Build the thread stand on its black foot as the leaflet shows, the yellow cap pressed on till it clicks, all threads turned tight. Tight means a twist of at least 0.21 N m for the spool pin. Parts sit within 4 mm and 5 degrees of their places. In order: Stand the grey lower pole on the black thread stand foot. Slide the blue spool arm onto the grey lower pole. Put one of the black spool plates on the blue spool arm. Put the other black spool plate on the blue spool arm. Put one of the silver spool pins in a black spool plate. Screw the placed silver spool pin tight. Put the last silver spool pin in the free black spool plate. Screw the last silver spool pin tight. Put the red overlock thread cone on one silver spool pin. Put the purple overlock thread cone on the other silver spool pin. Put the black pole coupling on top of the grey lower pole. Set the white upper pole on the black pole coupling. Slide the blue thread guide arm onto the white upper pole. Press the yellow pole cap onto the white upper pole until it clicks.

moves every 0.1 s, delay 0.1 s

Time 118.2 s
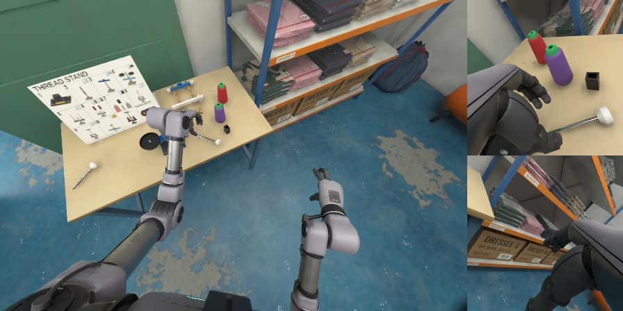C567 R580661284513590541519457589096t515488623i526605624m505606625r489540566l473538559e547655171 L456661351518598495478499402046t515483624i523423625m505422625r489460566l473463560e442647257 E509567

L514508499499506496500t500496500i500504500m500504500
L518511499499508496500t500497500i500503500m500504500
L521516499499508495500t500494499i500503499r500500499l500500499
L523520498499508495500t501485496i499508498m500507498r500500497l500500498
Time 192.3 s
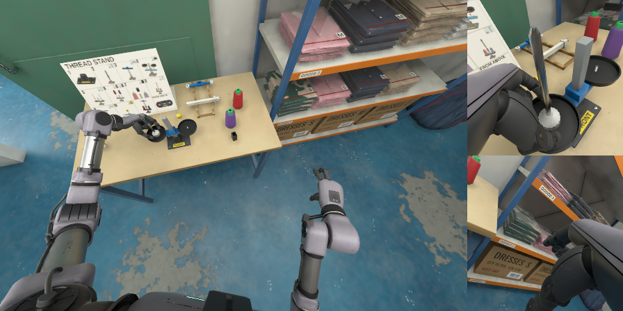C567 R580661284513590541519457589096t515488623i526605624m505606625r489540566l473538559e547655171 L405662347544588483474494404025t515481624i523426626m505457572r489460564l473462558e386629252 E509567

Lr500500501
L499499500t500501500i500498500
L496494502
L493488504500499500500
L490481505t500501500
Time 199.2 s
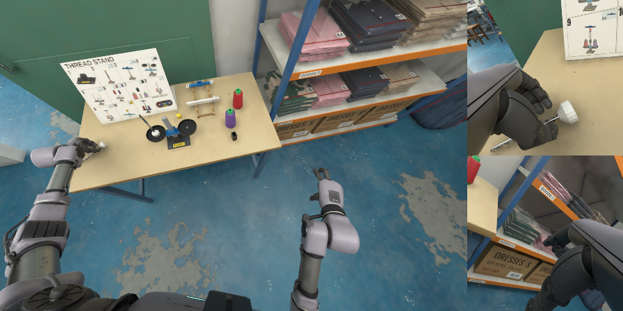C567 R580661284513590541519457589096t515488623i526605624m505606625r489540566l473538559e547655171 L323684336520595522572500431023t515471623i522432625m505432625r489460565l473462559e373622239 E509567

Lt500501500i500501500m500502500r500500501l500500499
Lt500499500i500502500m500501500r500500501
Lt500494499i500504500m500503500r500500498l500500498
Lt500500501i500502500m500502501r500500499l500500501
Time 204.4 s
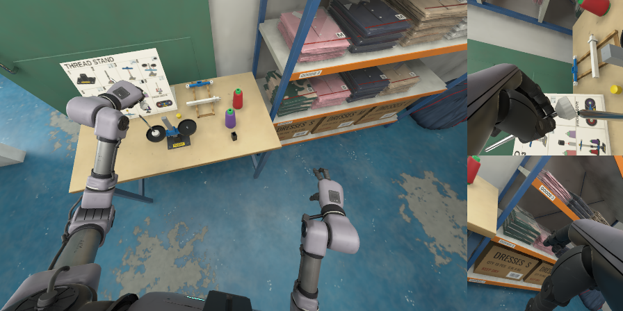C567 R580661284513590541519457589096t515488623i526605624m505606625r489540566l473538559e547655171 L403628363466576555432521429003t515462624i521444625m505445625r488458556l472460551e393635252 E509567

L530494499507510508500
L531495498507510508500
L530498497507510508500
L529501496508510509500
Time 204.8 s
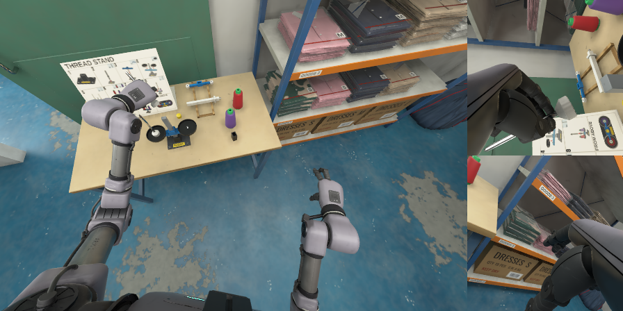C567 R580661284513590541519457589096t515488623i526605624m505606625r489540566l473538559e547655171 L417624363466565568419517444003t515462624i521444625m505445625r488458556l472460551e404641253 E509567

L529505495509510509500
L528509493510509508500
L527514491510509509500
L524519490510509509500
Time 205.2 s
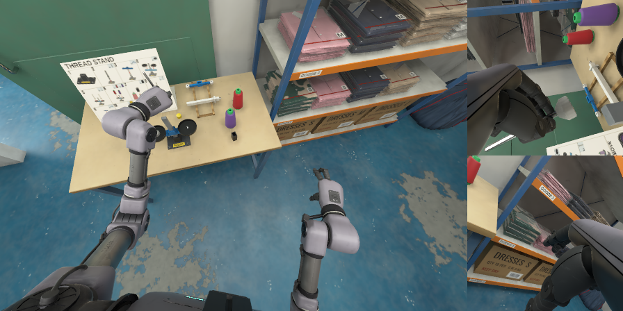C567 R580661284513590541519457589096t515488623i526605624m505606625r489540566l473538559e547655171 L430626362469550581410512459003t515462624i521444625m505445625r488458556l472460551e415648248 E509567

L521524489511508508500
L518529488511507508500
L516534487510507508500
L512534488509506506500
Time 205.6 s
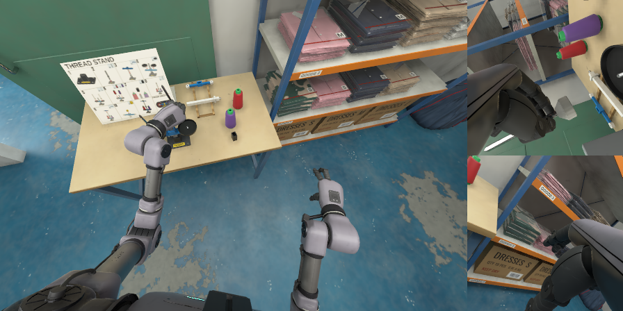C567 R580661284513590541519458589096t515488623i526605624m505606625r489540566l473538559e547655171 L439635357474532591404505471003t515462624i521444625m505445625r488458556l472460551e424655236 E509567

L507528492506504504500
L502519497
L501510500
L500504501500500500500
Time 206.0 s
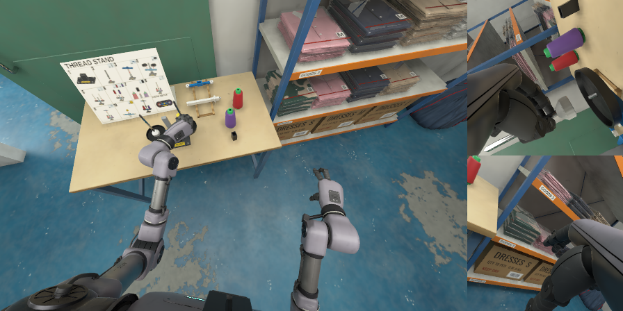C567 R580661284513590541519458589096t515488623i526605624m505606625r489540566l473538559e547655171 L443647354478522595403501477003t515462624i521444625m505445625r488458556l472460551e426657226 E509567

L500501500
hold
hold
hold
L500504501
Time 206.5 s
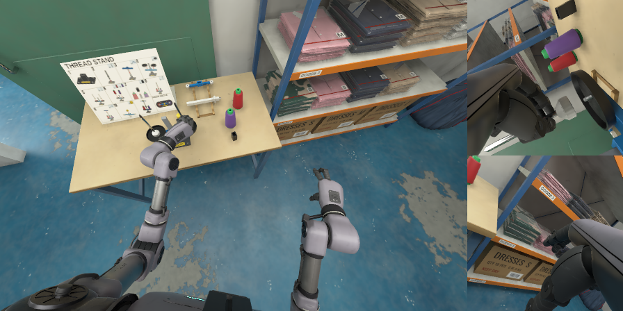C567 R580661284513590541519457589096t515488623i526605624m505606625r489540566l473538559e547655171 L443648354478522595403501477003t515462624i521444625m505445625r488458556l472460551e427657226 E509567

L500508501500500501500
L500509501t503485495i499510497r500499499l500499500
L500508501499500501500
L500505501
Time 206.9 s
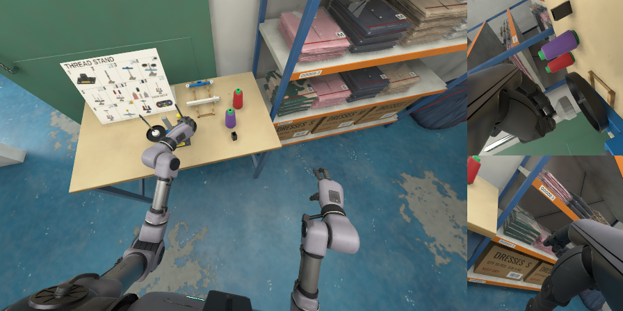C567 R580661284513590541519457589096t515488623i526605624m505606625r489540566l473538559e547655171 L443651354478522595403500477003t515462624i521444625m505445625r488457556l472460551e427657225 E509567

L500502501
hold
hold
hold
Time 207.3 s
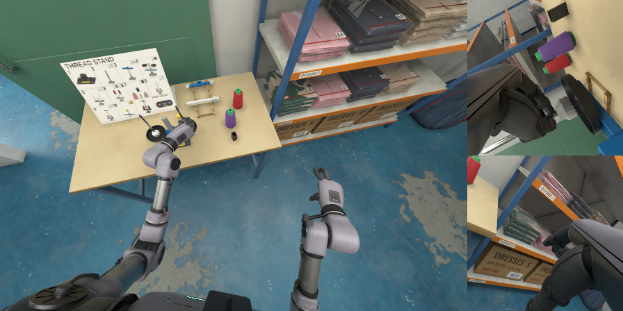C567 R580661284513590541519457589096t515488623i526605624m505606625r489540566l473538559e547655171 L443653354478522595403499477003t516463624i521444626m505446625r488457555l472460551e427657226 E509567

L500499500498500500500
L499499500496500500500
L499499500
L500499500
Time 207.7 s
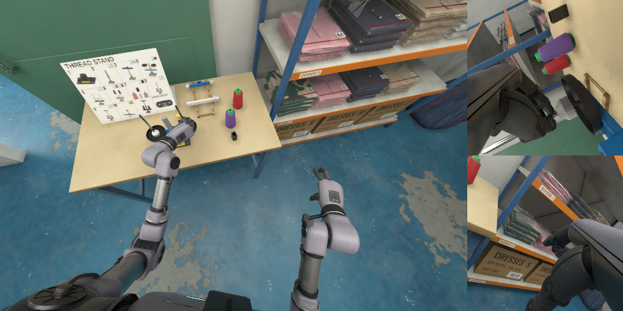C567 R580661284513590541519457589096t515488623i526605624m505606625r489540566l473538559e547655171 L443652354478525594403499477003t516463624i521444626m505446625r488457555l472460551e427657226 E509567

hold
hold
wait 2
L500501500499500500500
L500502500499500501500
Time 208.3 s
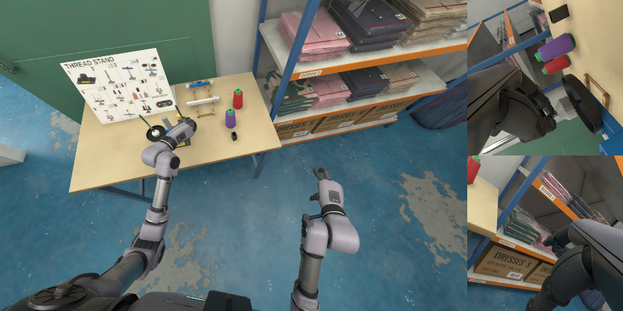C567 R580661284513590541519457589096t515488623i526605624m505606625r489540566l473538559e547655171 L443652354478526594403499477003t516463624i521444626m505446625r488457555l472460551e427657227 E509567

L500503500t501485494i499510495m500506497
L501504500
L501505500
L500505500
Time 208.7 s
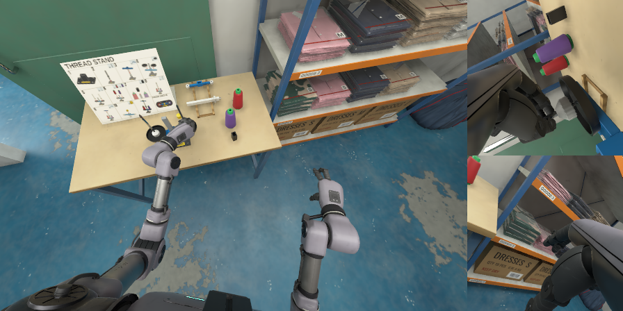C567 R580661284513590541519457589096t515488623i526605624m505606625r489540566l473538559e547655171 L443653354477526594403497477003t515463624i521445625m505446625r488457555l472460551e428657227 E509567

L500505500
L500505500499500500500
L500500500500500500500
L499499499
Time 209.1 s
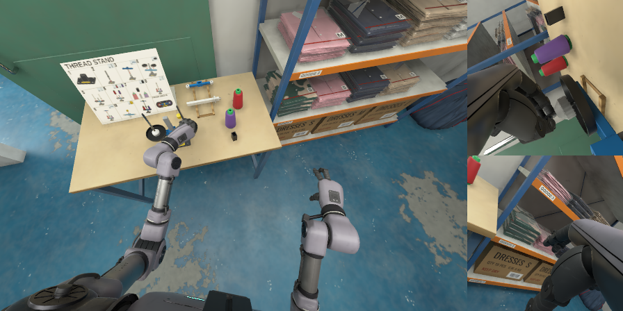C566 R580661284513590541519457589096t515488623i526605624m505606625r489540566l473538559e547655171 L443655354477526594403498477003t515463624i521444625m505446625r488457555l472460551e428657226 E509567

hold
hold
hold
hold
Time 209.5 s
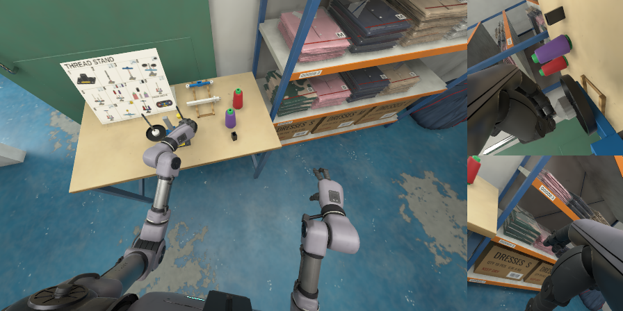C567 R580661284513590541519457589096t515488623i526605624m505606625r489540566l473538559e547655171 L443654354477526594403498477003t515462624i521444625m505446625r488457555l472460551e428657226 E509567

L501499500499500501500
L502498500500500503500
L503498501501501505500
L503499501501501505500
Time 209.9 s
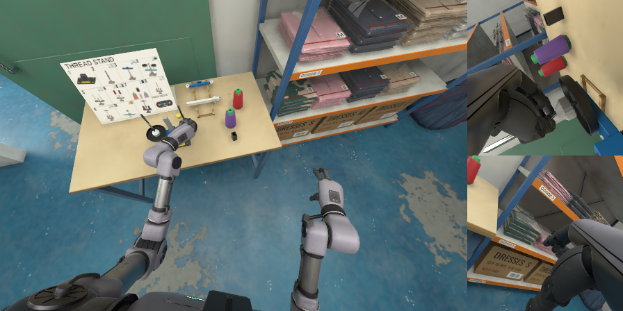C567 R580661284513590541519457589096t515488623i526605624m505606625r489540566l473538559e547655171 L444654354477525594403495477003t515463624i521444625m505446625r488457555l472460551e429657226 E509567

L502499501501500503500
hold
hold
hold
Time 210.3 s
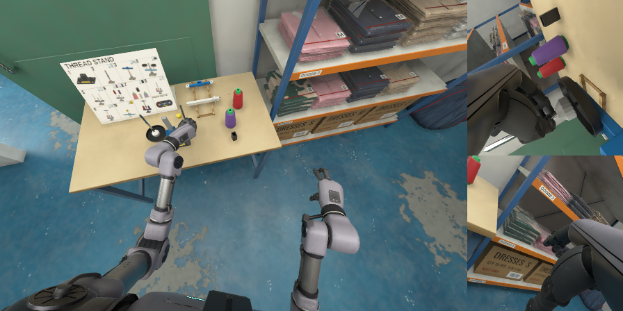C567 R580661284513590541519457589096t515488623i526605624m505606625r489540566l473538559e547655171 L444654355476523594403491478003t515463624i521445624m505446625r488457555l472460551e431657227 E509567

L499498500500500499500
L499497500501500498500
L498498500502500496500
L497499499502500495500
L498500499501500497500
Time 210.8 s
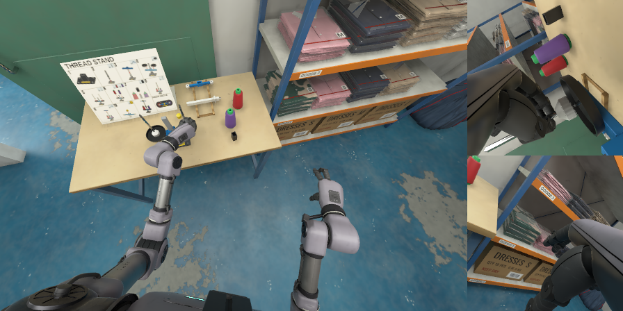C567 R580661284513590541519457589096t515488623i526605624m505606625r489540566l473538559e547655171 L444653355477523595403495478003t515463624i521444624m505446625r488457555l472460551e429657227 E509567

hold
hold
L500500500500500499500
L499501500
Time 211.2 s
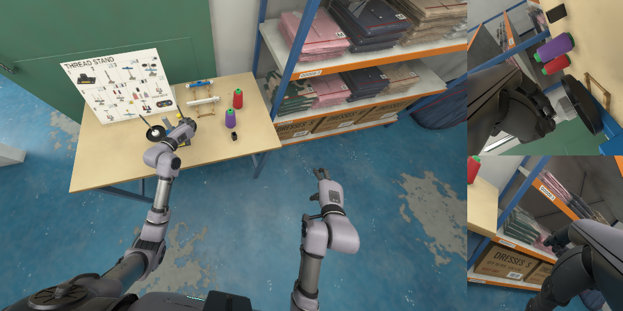C567 R580661284513590541519457589096t515488623i526605624m505606625r489540566l473538559e547655171 L443653354477523595403498477003t515463624i521444624m505446625r488457555l472460551e428657226 E509567

L499501500500500499500
L500502500
L500504500501500499500
L500505500
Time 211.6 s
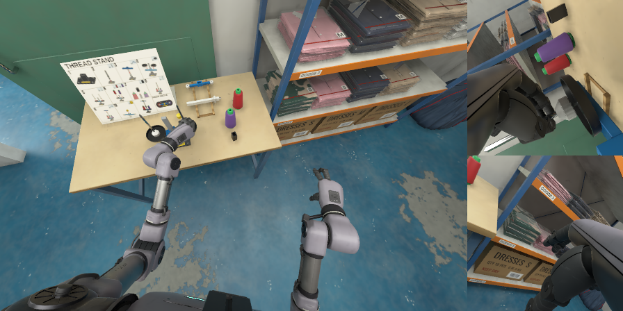C567 R580661284513590541519457589096t515488623i526605624m505606625r489540566l473538559e547655171 L443653354478523595403499477003t515463624i521444624m505446625r488457555l472460551e427657226 E509567

L500505500500500500500
L500504500t503484495i499509497
L500504500
hold
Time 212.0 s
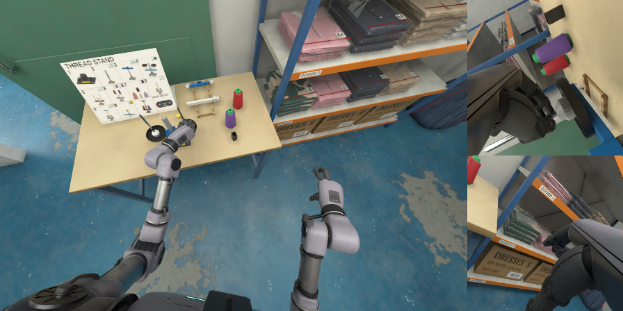C567 R580661284513590541519457589096t515488623i526605624m505606625r489540566l473538559e547655171 L443655354478522595403500477003t515463624i521444625m505446625r488457555l472460551e427657225 E509567

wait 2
Lt501492497i500505498m500504498
L500501500t500501500i500501500m500501500
Li500499500m500499500
hold
Lt501500500i500499500m500499500
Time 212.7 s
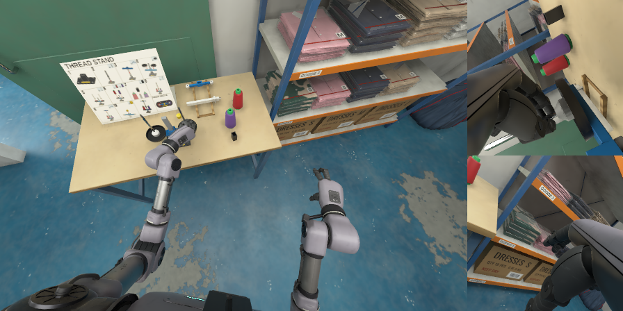C567 R580661284513590541519457589096t515488623i526605624m505606625r489540566l473538559e547655171 L443656354478522595403500477005t514464624i521443625m505444625r488457555l472460551e427657225 E509567

Lt500501500i500499500m500499500
Lt500505500i500495500m500495500r500500501
Lr500502505l500502504
Li500497500r500501505l501503505
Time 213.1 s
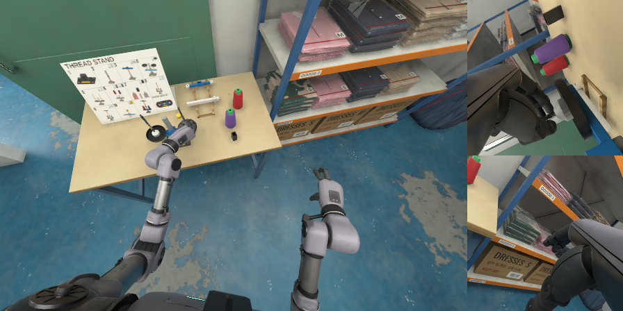C567 R580661284513590541519457589096t515488623i526605624m505606625r489540566l473538559e547655171 L443656354478523595403500477012t515467624i522439625m505440625r488457556l472460551e427657225 E509567

Lr500501505l501502506
Lr500501505l500501504
Lr500501505l500500503
Lr500501504
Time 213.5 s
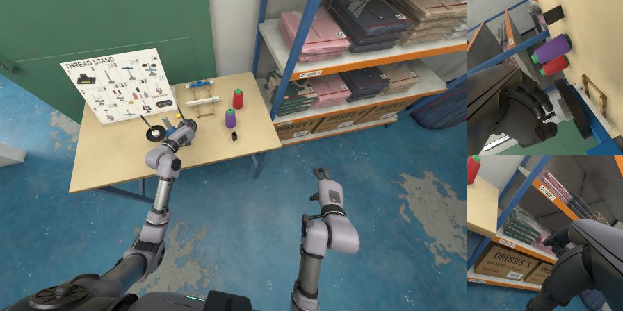C567 R580661284513590541519457589096t515488623i526605624m505606625r489540566l473538559e547655171 L443656354478522595403500477016t515469624i522438625m505438625r489459563l473463558e427657225 E509567

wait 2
Rm500499500
Rm500485500
Rm500453485
Rm500446465
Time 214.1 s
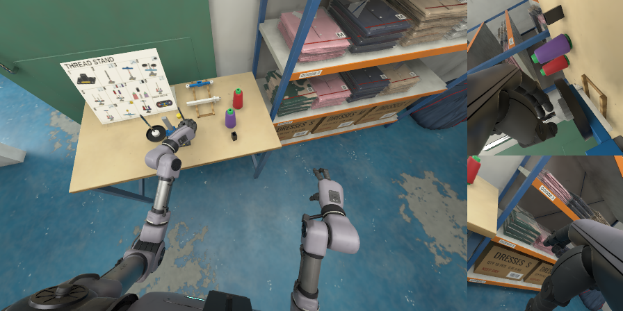C567 R580661284513590541519457589096t515488623i526605624m505601625r489540566l473538559e547655171 L443656354478522595403500477016t515469624i522438625m505438625r489460566l473462559e427657225 E509567

Rm500461454
Rm500485466
hold
Rm500499495
